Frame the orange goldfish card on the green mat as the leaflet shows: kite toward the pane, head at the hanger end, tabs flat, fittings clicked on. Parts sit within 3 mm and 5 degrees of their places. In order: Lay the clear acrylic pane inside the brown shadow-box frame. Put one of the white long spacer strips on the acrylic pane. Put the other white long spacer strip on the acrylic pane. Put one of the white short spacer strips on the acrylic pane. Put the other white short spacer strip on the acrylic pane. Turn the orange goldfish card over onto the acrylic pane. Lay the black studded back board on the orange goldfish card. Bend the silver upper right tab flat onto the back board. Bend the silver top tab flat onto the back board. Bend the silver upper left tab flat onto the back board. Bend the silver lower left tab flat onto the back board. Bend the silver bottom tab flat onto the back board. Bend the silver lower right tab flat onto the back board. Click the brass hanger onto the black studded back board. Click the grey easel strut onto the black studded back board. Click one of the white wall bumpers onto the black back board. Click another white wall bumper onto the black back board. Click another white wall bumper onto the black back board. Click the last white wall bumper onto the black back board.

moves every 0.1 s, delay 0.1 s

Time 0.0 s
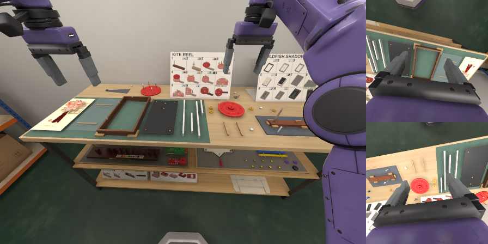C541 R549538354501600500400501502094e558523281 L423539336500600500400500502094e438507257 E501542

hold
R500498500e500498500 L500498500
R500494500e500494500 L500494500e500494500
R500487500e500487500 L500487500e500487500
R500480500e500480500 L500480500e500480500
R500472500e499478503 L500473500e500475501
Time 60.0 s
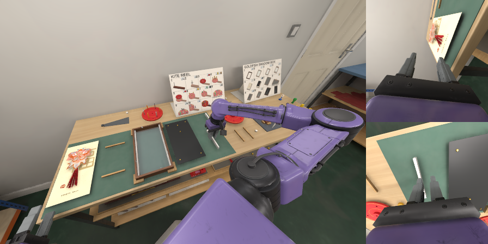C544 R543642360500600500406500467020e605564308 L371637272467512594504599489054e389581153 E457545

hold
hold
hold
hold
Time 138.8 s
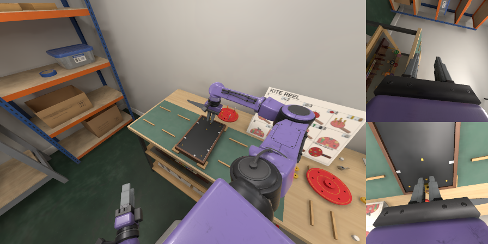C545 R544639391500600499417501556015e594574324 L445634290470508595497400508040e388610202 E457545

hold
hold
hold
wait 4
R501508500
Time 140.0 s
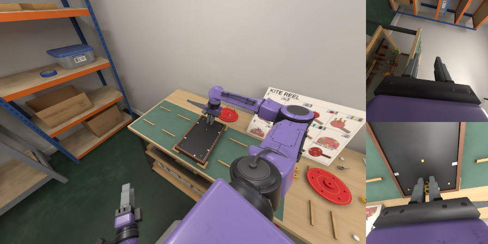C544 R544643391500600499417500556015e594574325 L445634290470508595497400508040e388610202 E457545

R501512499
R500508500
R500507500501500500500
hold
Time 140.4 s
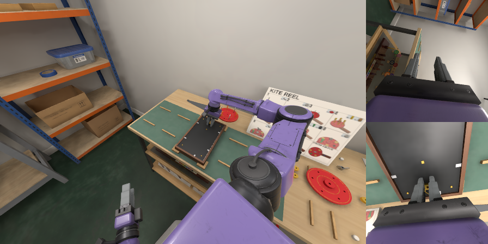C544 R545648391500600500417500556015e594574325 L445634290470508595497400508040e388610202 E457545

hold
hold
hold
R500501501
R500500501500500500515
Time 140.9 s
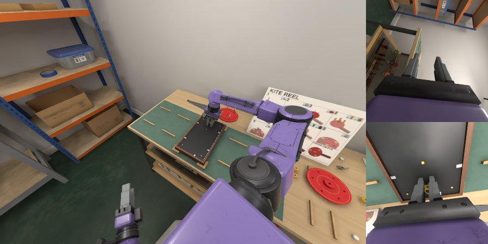C544 R545649391500600500417500556015e594574325 L445634290470508595497400508040e388610202 E457545

R500500501500500500509
R500497500
R501485499
R506471497500497500540
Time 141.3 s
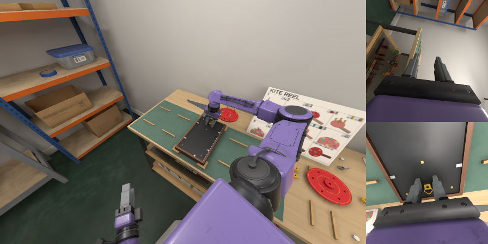C545 R545649391500600500417500556030e594574325 L445634290470508595497400508040e388610202 E457545

R522463492500486500500
R541463485500472500500
R559471478500460500500e529480458
R569478473499453500500e529481452
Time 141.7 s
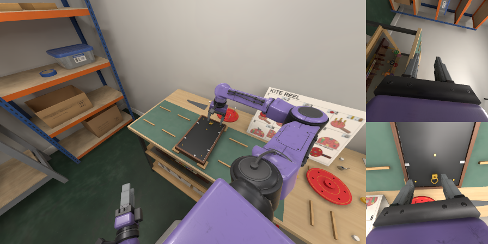C545 R553637388500600501408500539070e598571319 L445634290470508595497400508040e388610202 E457545

R575484471499449500500
R577486471499448500500
R577487471500447500500
R575487471500449500500
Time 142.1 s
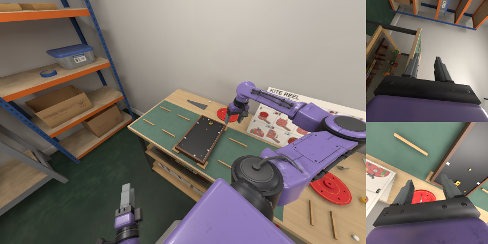C544 R575631380500600501401500489070e608566303 L445634290470508595497400508040e388610202 E457545

R565489474500456500500
R551492480500466499500
R531496488499479499500
hold
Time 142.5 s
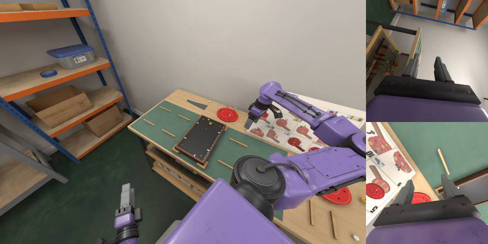C544 R599627370499600501422500437070e612568288 L445634290470508595497400508040e388610202 E457545

hold
R501500500500499500500
hold
hold
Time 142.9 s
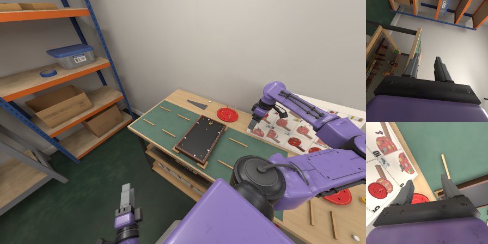C545 R601627369500600500426500433070e613569286 L445634290470508595497400508040e388610202 E457545

hold
B502500501
B510500504
R499500500 B520500508
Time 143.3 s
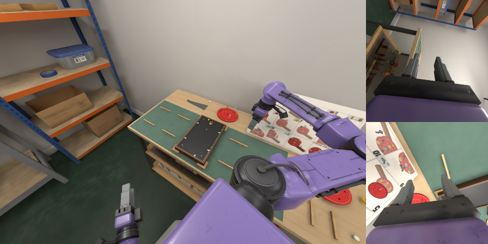C544 R601627370499600500426500433070e613569286 L444634290470508595497400508040e388610202 E457545

B531500512
B541501517
B550501521
R498500501 B558501522
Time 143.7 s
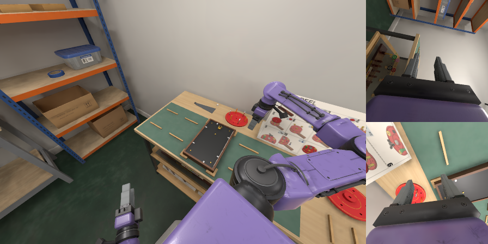C544 R601627370499600500426500433070e615569283 L444634290470508595497400508040e389610201 E457545

B563501523
B567502525
B569502526
R499499500 B570502524
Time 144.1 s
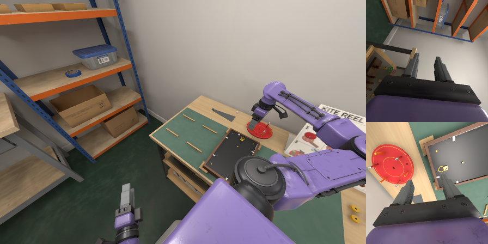C544 R601627369499600500426500433070e616569282 L445634290470508595497400508040e390610200 E457545

B568502524
B564502523
B559501521
B553501518
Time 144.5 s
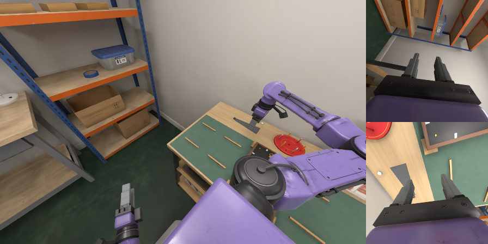C545 R601627369500600500426500433070e616569283 L445634290470508595497400508040e390610200 E457545

B545501516
B536501513
B525500508
B514500504
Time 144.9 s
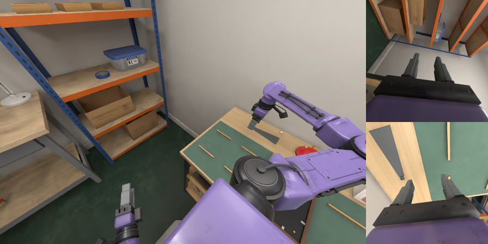C545 R601627369500600500426500433070e615569284 L445634290470509595497400508040e389610201 E457545

hold
hold
hold
R500500500
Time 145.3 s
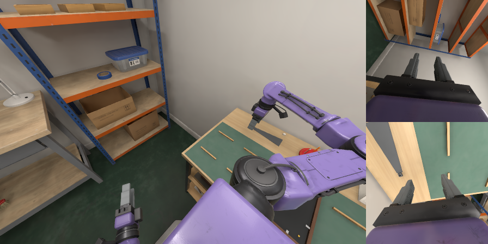C544 R601627370500600500426500433070e612569287 L444634290470508595497400508040e387610202 E457545

hold
hold
hold
R507503507
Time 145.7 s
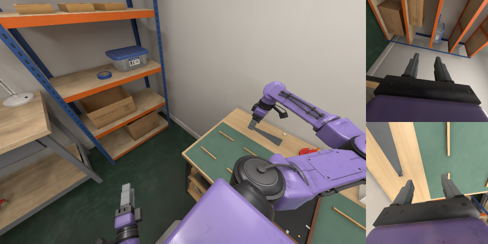C544 R601627369500600500426500433070e613569286 L445634290470508595497400508040e388610202 E457545

R515507517
R527514530
R536518539
R541521545
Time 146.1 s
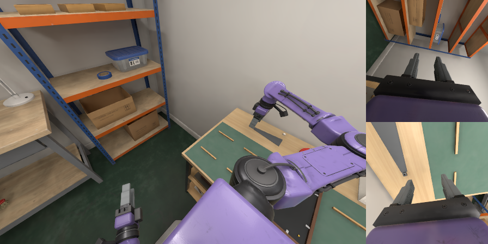C544 R607630376499600500426499433070e612570291 L445634290470508595497400508040e388610202 E457545

R541522545
R533523535
R522522524
R512515512
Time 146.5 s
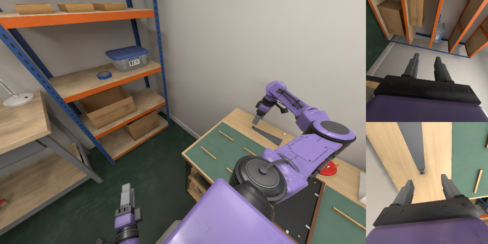C545 R618637388499600499426498433070e607574306 L445634290470508595497400508040e388610202 E457545

R505507505
hold
hold
hold
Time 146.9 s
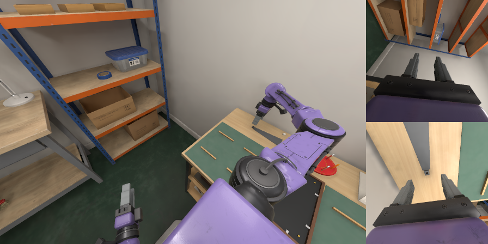C544 R621641391499600500426499433070e605575310 L445634290470508595497400508040e388610202 E457545

hold
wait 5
R500512499500499500462
R500523499
R500531499500498500500
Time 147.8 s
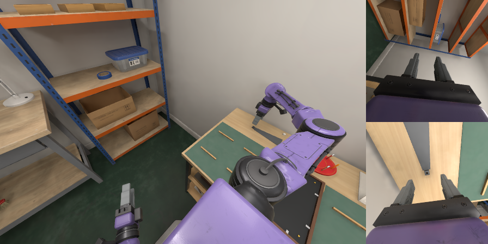C544 R621641391500600500426500432052e605575310 L445634290470508595497400508040e388610202 E457545

R501532499
R501529499
R501523499
R500514500
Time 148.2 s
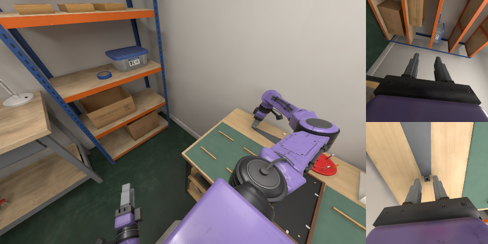C545 R621651391499600500427499431032e604577311 L445634290470508595497400508040e388610202 E457545

R500507500
hold
hold
hold
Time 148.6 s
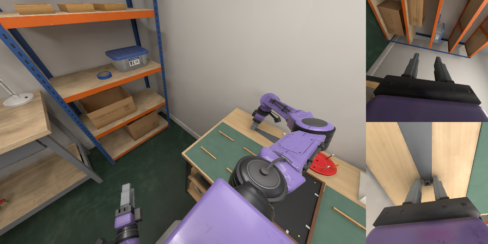C544 R622656391500600500427500431032e603577312 L445634290470508595497400508040e388610202 E457545

R500499500500500499468
hold
hold
hold
hold
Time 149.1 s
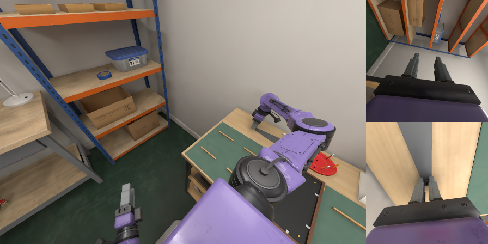C544 R622656391500600500427500431015e603577312 L445634290470508595497400508040e388610202 E457545

hold
R500486500
R498471500
R493454500500501500500
R483448500500503500500
R462457501500508501500
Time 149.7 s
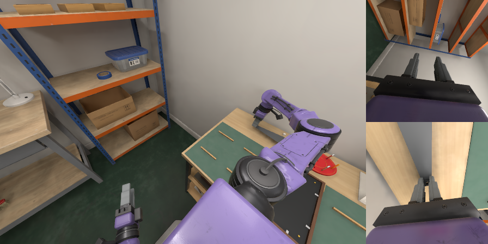C545 R621650391500600500427500431015e605576310 L445634290470508595497400508040e388610202 E457545

R440471503500513501500
R425484504499516500500
R418490505499518500500
R415493504499518501500
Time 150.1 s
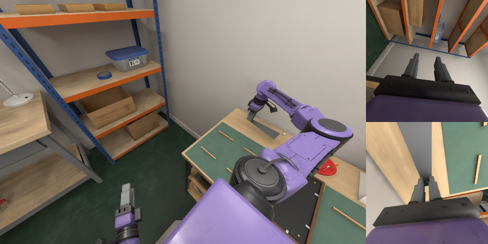C544 R608637392500600501421501439015e606573308 L445634290470508595497400508040e388610202 E457545

R415494504499518501500
R415494504499518501500
R416494504499518500500
R416494504500518500500
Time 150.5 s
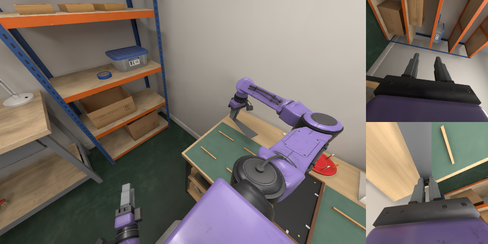C544 R580634394500600500410501457015e602572314 L445634290470508595497400508040e388610202 E457545

R416495504500518500500
R416495504500519501500
R416494504500519501500
R417494504500518500500
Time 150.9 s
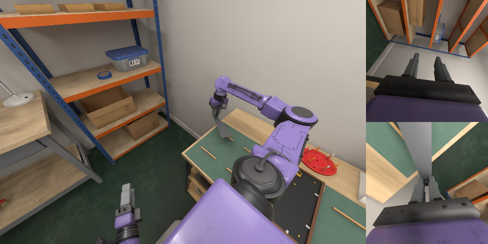C544 R548632396501600500402501480015e594575325 L445634290470508595497400508040e388610202 E457545

R417493504500518500500
R417493505500518500500
R417493504500518500500
R417494504500518500500
